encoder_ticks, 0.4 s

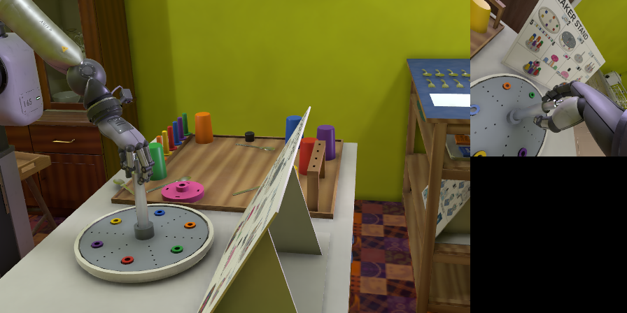R joints 152 18 -7 105 -68 -18 68, 536 -303 954, -1 1 -100, 89 -45 -1, 28, tips 12 19 105, 20 60 106, 5 60 105, -8 34 55. Torso joints 724. Base. Camera 944 -1129 1336, -23 90 -37, 97 23 -4
3779,2257,1963,3243,1276,1843,2824,28,12,19,105,20,60,106,5,60,105,-8,34,55,724,0,0,2048

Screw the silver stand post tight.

3727,2729,2269,3139,1359,1641,1958,28,12,19,105,20,60,106,5,60,105,-8,34,54,725,0,0,2048
